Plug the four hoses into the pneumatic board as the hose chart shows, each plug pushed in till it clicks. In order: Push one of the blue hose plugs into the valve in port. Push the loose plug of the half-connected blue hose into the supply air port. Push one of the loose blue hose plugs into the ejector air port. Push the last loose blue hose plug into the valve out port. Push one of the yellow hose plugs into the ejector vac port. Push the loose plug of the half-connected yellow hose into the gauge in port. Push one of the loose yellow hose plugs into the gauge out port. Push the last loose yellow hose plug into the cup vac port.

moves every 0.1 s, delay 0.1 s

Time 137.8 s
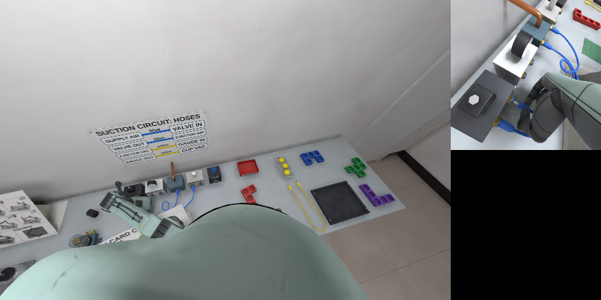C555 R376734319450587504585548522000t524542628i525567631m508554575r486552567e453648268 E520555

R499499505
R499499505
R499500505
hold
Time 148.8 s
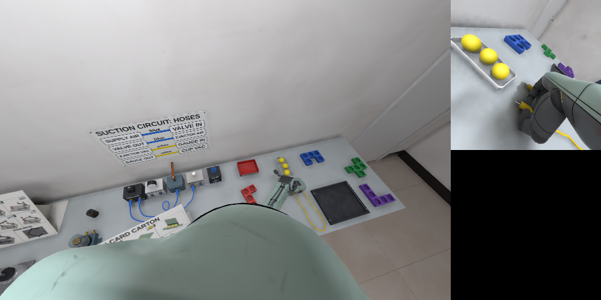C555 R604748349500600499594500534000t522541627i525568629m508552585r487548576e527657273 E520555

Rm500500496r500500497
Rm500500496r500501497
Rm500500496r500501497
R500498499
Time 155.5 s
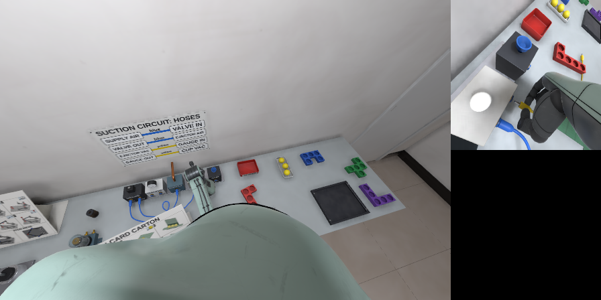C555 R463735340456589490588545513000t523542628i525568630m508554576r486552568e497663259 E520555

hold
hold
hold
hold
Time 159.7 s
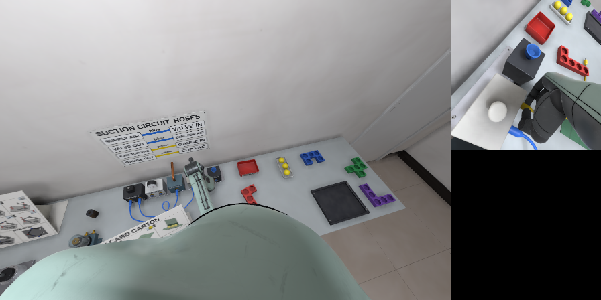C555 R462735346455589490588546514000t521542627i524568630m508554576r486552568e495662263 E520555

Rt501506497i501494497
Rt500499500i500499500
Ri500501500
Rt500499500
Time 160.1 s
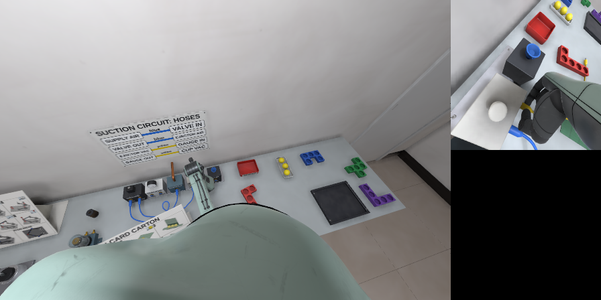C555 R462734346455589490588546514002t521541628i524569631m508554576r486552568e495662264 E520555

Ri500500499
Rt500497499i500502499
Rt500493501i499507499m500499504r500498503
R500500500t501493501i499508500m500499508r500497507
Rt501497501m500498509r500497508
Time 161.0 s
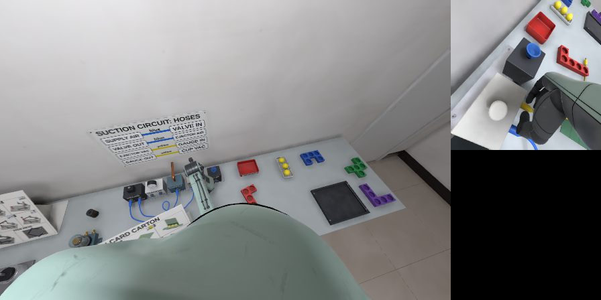C555 R462735346455589490588546514010t522535628i523578630m508552587r487549578e495662264 E520555

hold
R501498499
R507489498
R513478496501501498500
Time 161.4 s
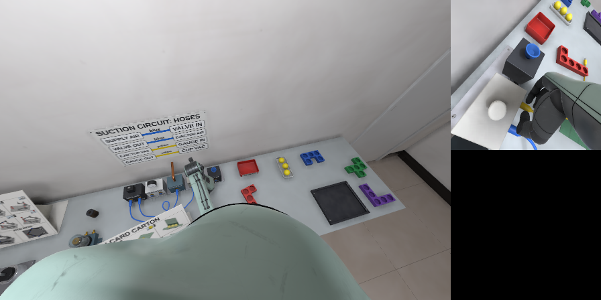C555 R462734345456589490588545514010t522536628i523578630m508553589r487549579e495662264 E520555

R516470495505507493500
R518468495509513487500t501497500i500502500
R526472494512518484500
R535478494514521483500t500498500
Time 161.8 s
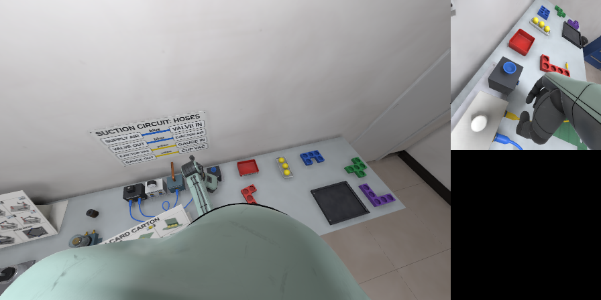C555 R471721344467594505594532505012t522534628i523578630m508553589r487549579e496663259 E520555

R546487491512522485500
R554494487509522489500
R559499485506520492500
R560501483504519494500
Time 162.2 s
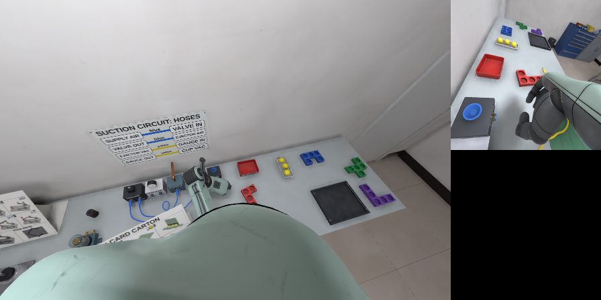C555 R493716340491596527596515478014t522533628i523579630m508553589r487549579e500664250 E520555

R559499481502518496500
R558497480501518497500
R558496479501518497500
R557496477500518498500
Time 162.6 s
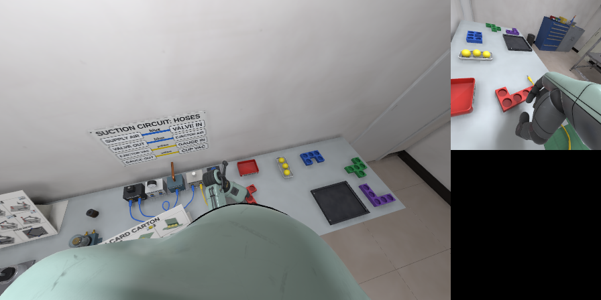C555 R519715332503595530587512453014t522533628i523579630m508553589r487549579e504664242 E520555

R555500476499518500500
R554505476498519500500
R551515476497521500500
R548525476496522501500
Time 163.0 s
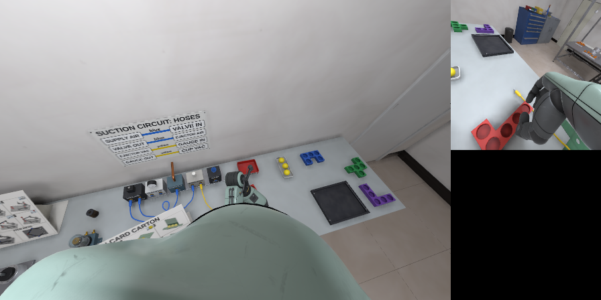C555 R543716322509596527571513431014t522533628i523579630m508553589r487549579e503664239 E520555

R539532479495520501500
R530534483495517501500
R521529487496513500500
R513522492498509500500
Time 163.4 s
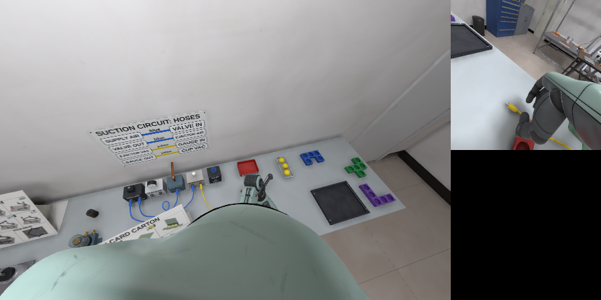C555 R559730312512598518549509413014t522533628i523579630m508553589r487549579e504664245 E520555

R506513496
R502504499499501499500
hold
hold
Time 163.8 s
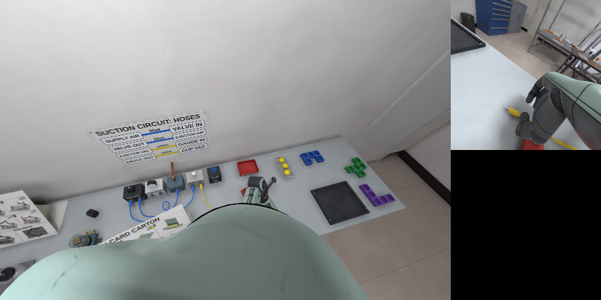C555 R562735311514598515544508411014t522533628i523579630m508553589r487549579e505664248 E520555

R505510503495501505500
R509520505489502510500
R508521505489502510500
R505519504493502507500
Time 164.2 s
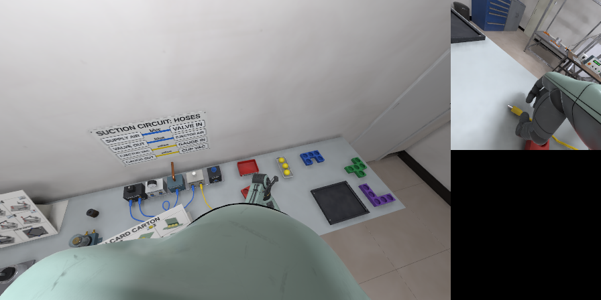C555 R564740312505600505542503409014t522533628i523579630m508553589r487549579e509663257 E520555

R502517501497501503500
R500513499499500501500
R500507499
hold
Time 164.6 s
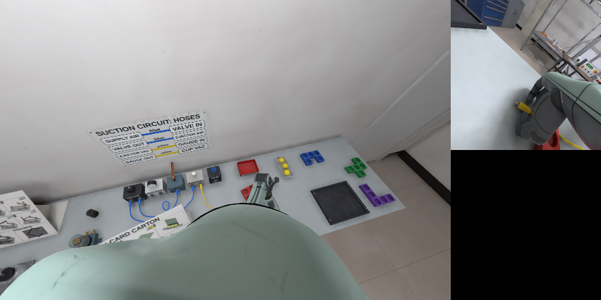C555 R564747312500600500541500409014t522533628i523579630m508553589r487549579e513662265 E520555

hold
R500500500t500501500i500498500
Rt500504500i500495500
hold
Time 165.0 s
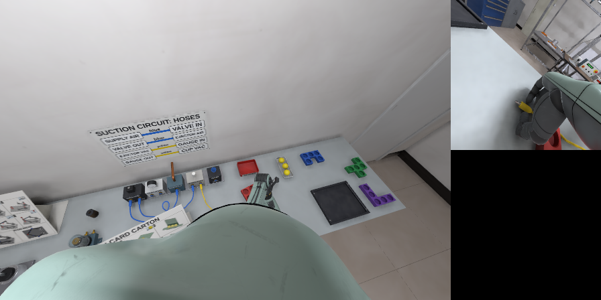C555 R564747312500600500541500409013t522534628i523578630m508553589r487549579e513662264 E520555

Rt500504500i501495500
Ri501495500
Ri501495500
Rt500502500i500495500
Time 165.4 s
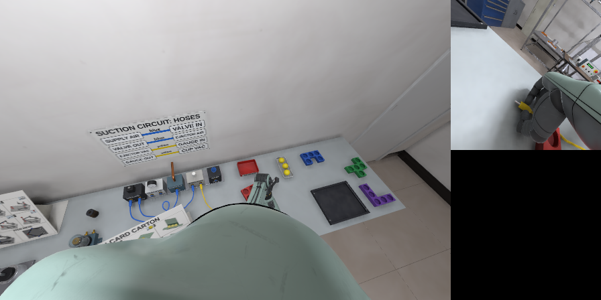C555 R564747312500600500541500409005t522538628i524572631m508553589r487549579e513662264 E520555

Rt500502500i500495500
Rt500498500i500499500
Rt501507496i502493495m500500498r500500499
Rt502516491i503485490m500499496r500500496
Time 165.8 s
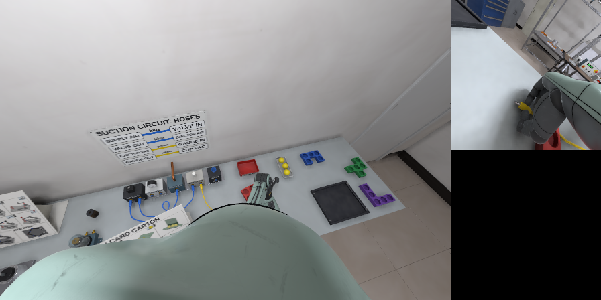C555 R564747312500600500541500409004t522538629i524569631m508553589r487549579e513662265 E520555

Rt503523488i504481487
Rt503521490m500500496r500500496
R500500500t504521490i500481488m500500496r500500497
Ri503480488m500500496r500500497
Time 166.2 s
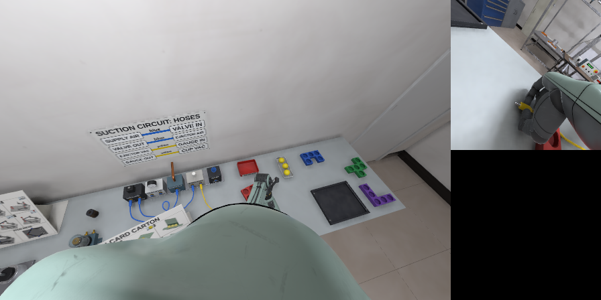C555 R564747312500600500541500409000t521541627i525567629m508552584r487549575e513662265 E520555

Rm500500496r500501497
R500496500m500500496r500501497
R500485500500498500500
R499473499501496499500m500501497r500501497
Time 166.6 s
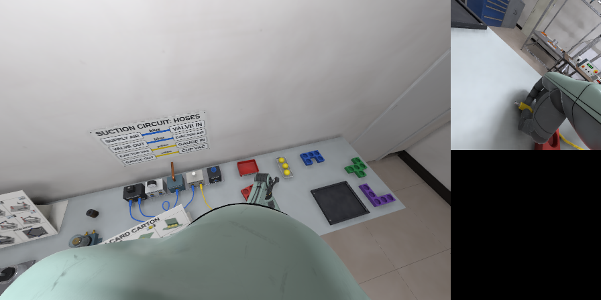C555 R564746312500600500541500409000t521541627i525567630m508552579r487550571e513662264 E520555

R498467498503491498500
R497465498504487497500
R496461498504484497500i505480486m500501499r500501498
R494456499504482497500
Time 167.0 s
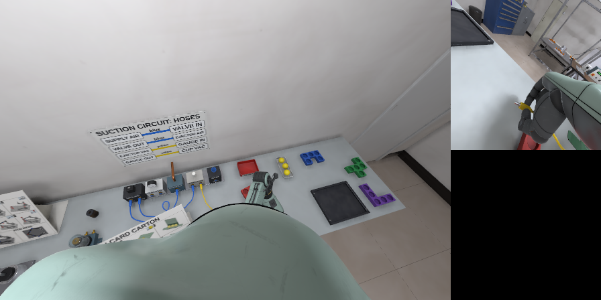C555 R564731312503600505555503416000t521541627i525567630m508553577r487551568e509664255 E520555

R493452499504481496500
R492447500502477495500
R489446503500473496500
R483453508497471497500
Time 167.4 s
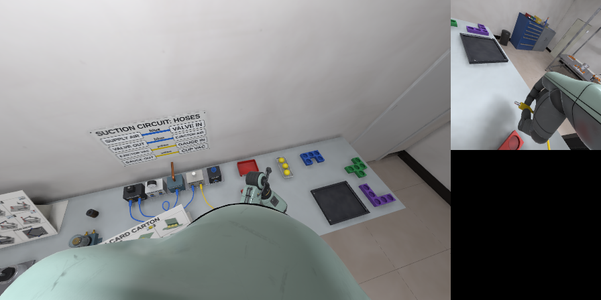C555 R560709312506599511579502438000t522541627i525567630m508554576r486552567e503664242 E520555

R476463515495471498500
R465476524495472499500
R456488530497473500500
R451495532500477501500
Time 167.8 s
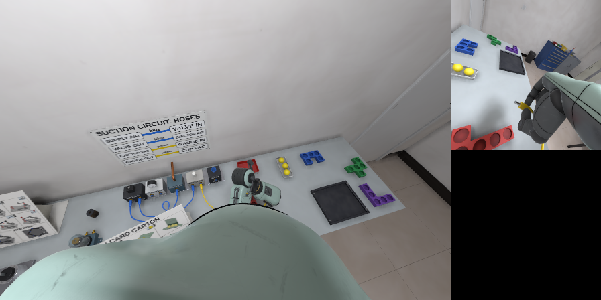C555 R548695320505600507597497476000t522541627i525567630m508554576r486552567e502664237 E520555

R448498530503481501500
R445500527506485500500
R444500524508488500500
R444500521508490502500
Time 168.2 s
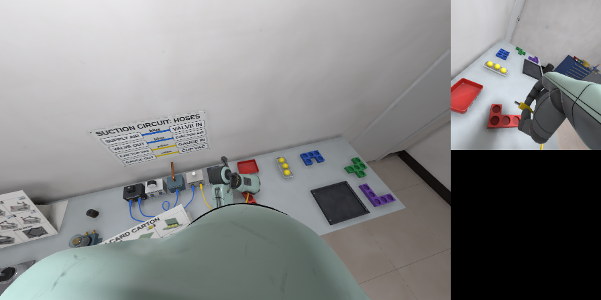C555 R525694332504599513600496502000t522541627i525567630m508554576r486552567e504664238 E520555

R443501518508492504500
R442503515508495506500
R441505511508497508500
R441506507507498510500
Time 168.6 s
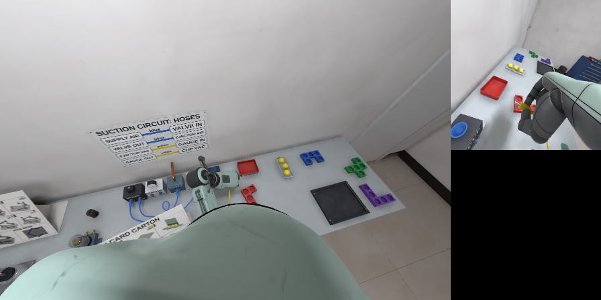C555 R500694340498597525599499511000t522541627i525567630m508554576r486552567e504664242 E520555

R441507504506499511500
R441508501505500510500
R440509499504500510500
R441509496503500510500
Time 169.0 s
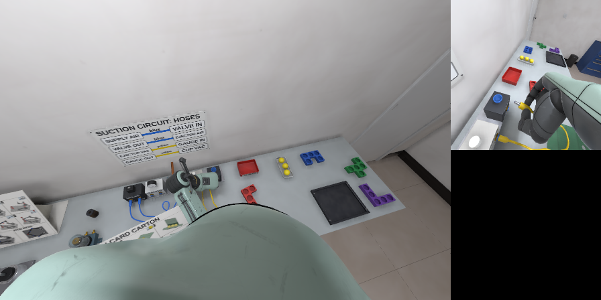C555 R473697342485593534599511512000t522541627i525567630m508554576r486552567e501664247 E520555

R440509494503500510500
R441510492502500509500
R441510490501500508500
R442511489500500507500
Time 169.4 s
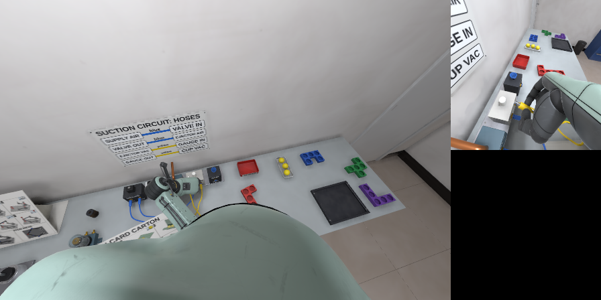C555 R447701339475589539597523512000t522541627i525567630m508554576r486552567e495664252 E520555

R442514487498500506500
R444517485496499505500
R446519483494497504500
R449524481491495502500
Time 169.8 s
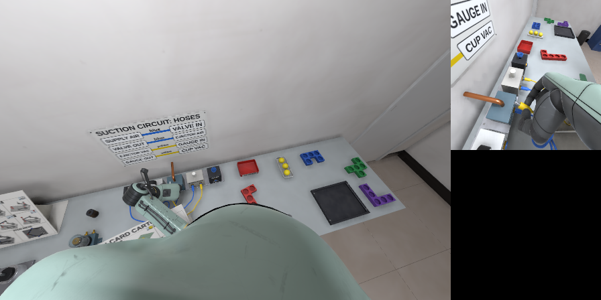C555 R422708333468588536595530511000t522541627i525567630m508554576r486552567e484662257 E520555

R454529480488494499500
R462531481487493497500
R468530482487493496500
R474529484487493496500
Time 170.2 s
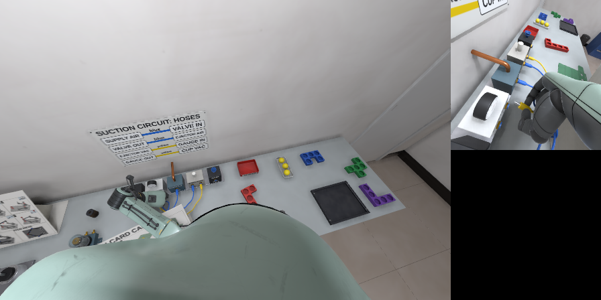C555 R404721324469593519595529514000t522541627i525567630m508554576r486552567e470657262 E520555

R478527488488493496500
R483523492490494497500
R489518500494497498500
R495513506
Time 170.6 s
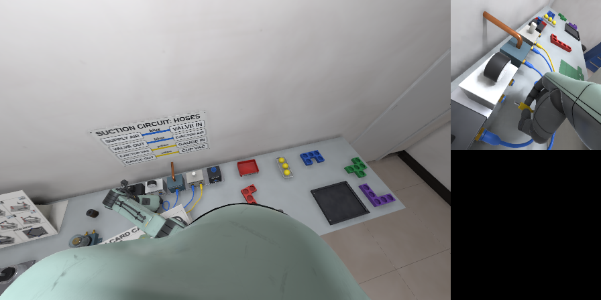C555 R395733319474597501595525519000t522541627i525567630m508554576r486552567e456649268 E520555

R498506505499500501500
hold
R501500500500500500500
hold
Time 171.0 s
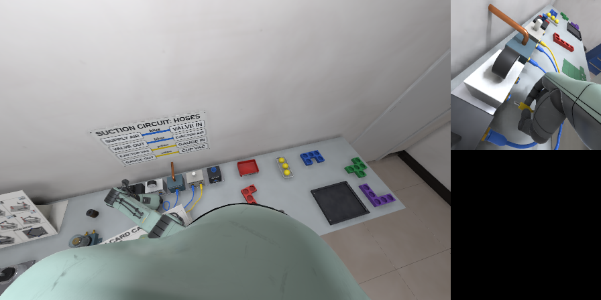C555 R394735320474597500595526519000t522541627i525567630m508554576r486552567e452646271 E520555

Rt505520490i505479485
hold
hold
hold
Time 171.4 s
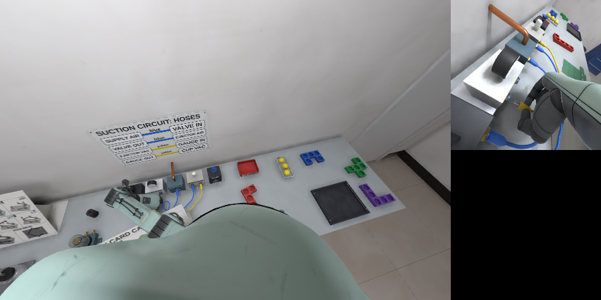C555 R394735321474597500595525519000t522541627i525567630m508554576r486552567e453646271 E520555

hold
hold
hold
hold
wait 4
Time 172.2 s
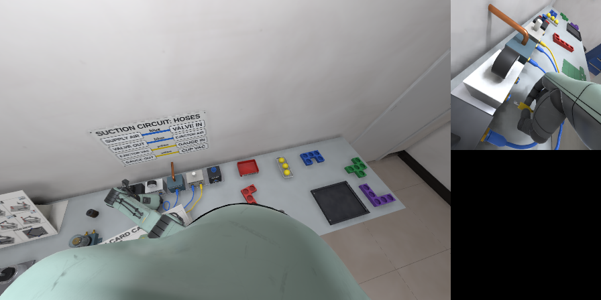C555 R394735321474597500595525519000t523541627i525567630m508554576r486552567e452646271 E520555

hold
hold
hold
hold
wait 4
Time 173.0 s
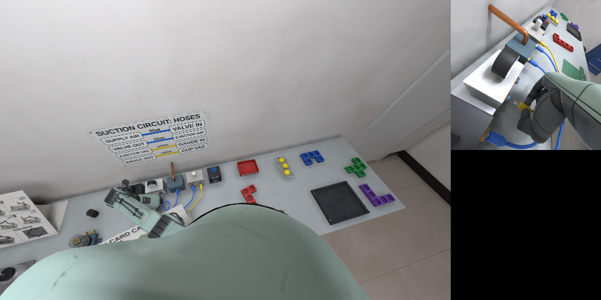C555 R394735321474597500595525519000t523541627i525567630m508554576r486552567e452646271 E520555

hold
hold
hold
hold
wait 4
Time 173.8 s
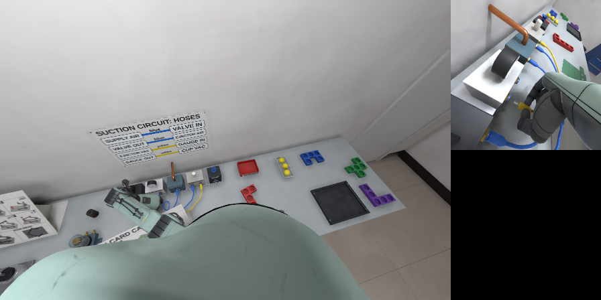C555 R394735321474597500595525519000t523541627i525567630m508554576r486552567e452646271 E520555

hold
hold
hold
hold
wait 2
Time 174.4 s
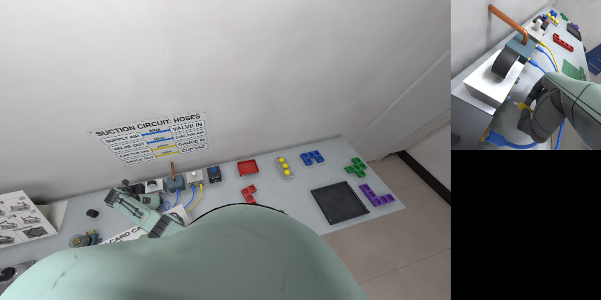C555 R394735321474597500595525519000t523541627i525567630m508554576r486552567e452646271 E520555

hold
hold
hold
hold
hold
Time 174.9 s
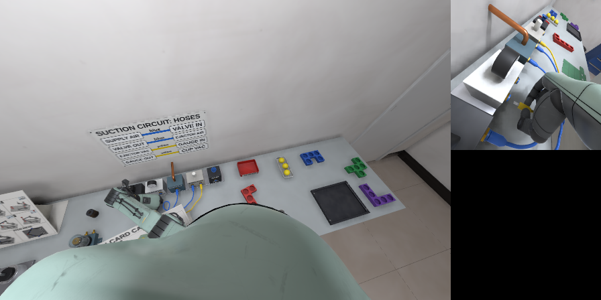C555 R394735321474597500595525519000t523542627i525567630m508554576r486552567e452646271 E520555

Rt503519491i505479484
hold
R500499500501501500500
R499499502503502501500
R499499503505503501500
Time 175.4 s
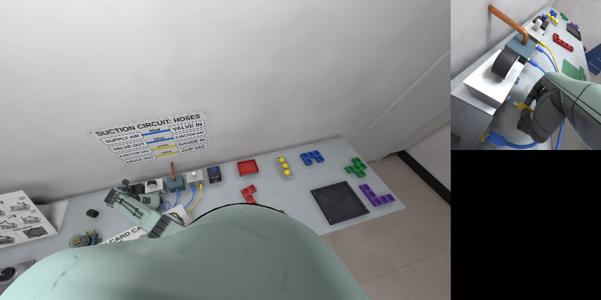C555 R394735321474597500595525518000t523542627i525567630m508554576r486552567e453646271 E520555

R499499503505503501500
R499499503504502501500
R499499502502501501500
hold
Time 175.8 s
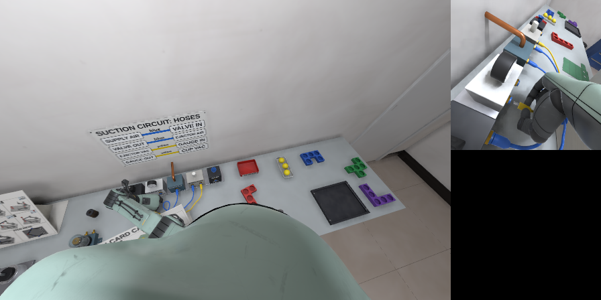C555 R394735322473596508595526517000t523542627i525567630m508554576r486552567e453647270 E520555

hold
hold
hold
hold
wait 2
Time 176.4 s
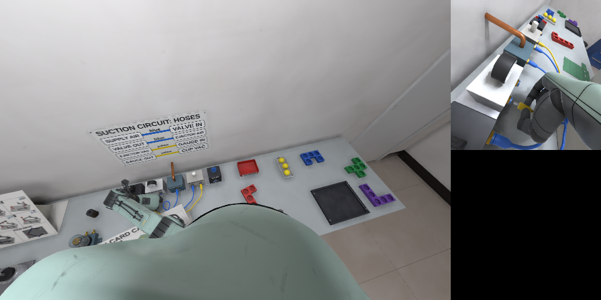C555 R394734323472596508595526516000t523542627i525567630m508554576r486552567e453647270 E520555

hold
hold
hold
hold
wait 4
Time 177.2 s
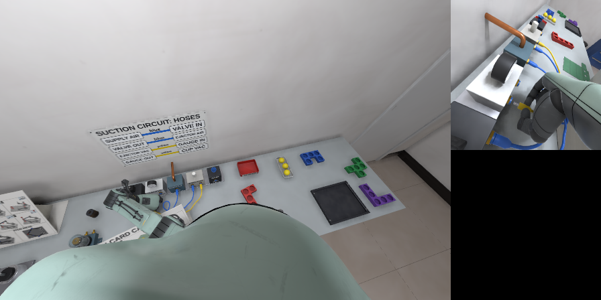C555 R394734323472596508595526516000t523542627i525567630m508554576r486552567e453647270 E520555

hold
hold
Rt502519492i505478483
hold
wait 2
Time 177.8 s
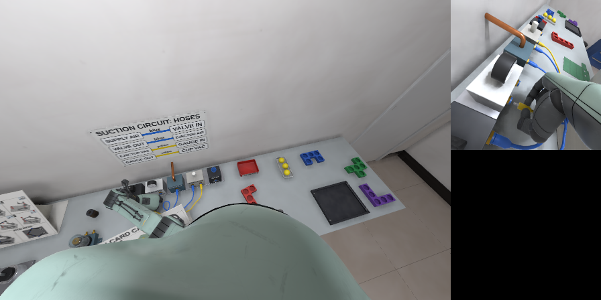C555 R394734323472596508595526516000t523542627i525567630m508554576r486552567e453647270 E520555

hold
hold
hold
hold
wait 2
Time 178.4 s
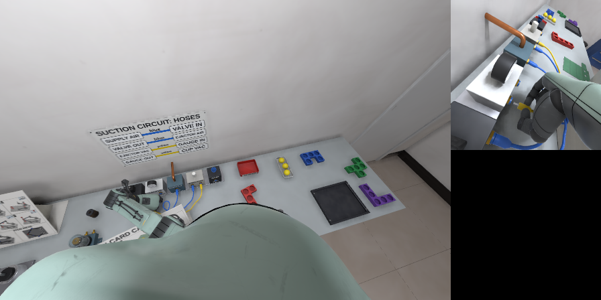C555 R394734323472596508595526516000t523542628i525567630m508554576r486552567e453647270 E520555

hold
hold
hold
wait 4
R500500499503501501500
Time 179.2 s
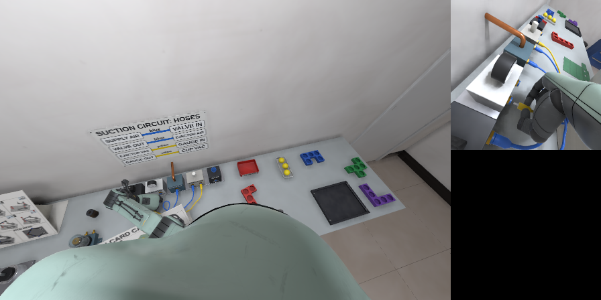C555 R394734323472596508595526516000t523541628i525567630m508554576r486552567e453647270 E520555

R500500499505502501500
R501500499506502501500
R501500500506502501500
hold
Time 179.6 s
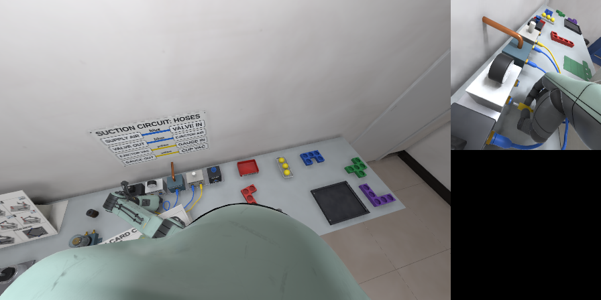C555 R393734323471595515595526516000t523541628i525567630m508554576r486552567e455649268 E520555

hold
R499500500
hold
hold
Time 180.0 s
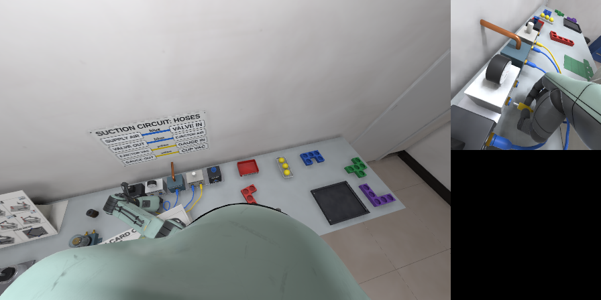C555 R394735323471594518595526516000t523541628i525567630m508554576r486552567e455649267 E520555

R500500499501499501500
R500500500502498501500
R500500501
R499500503
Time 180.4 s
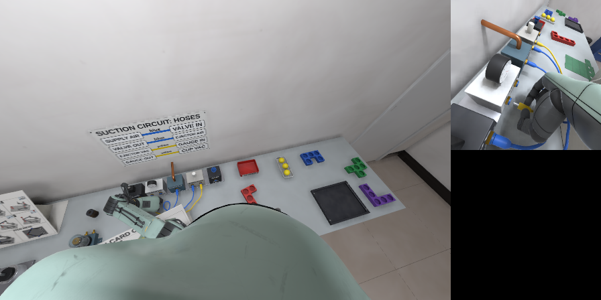C555 R394735323470594518595527518000t523541628i525567630m508554576r486552567e456650266 E520555

R499501504
R499500503
R499500503
R499500504
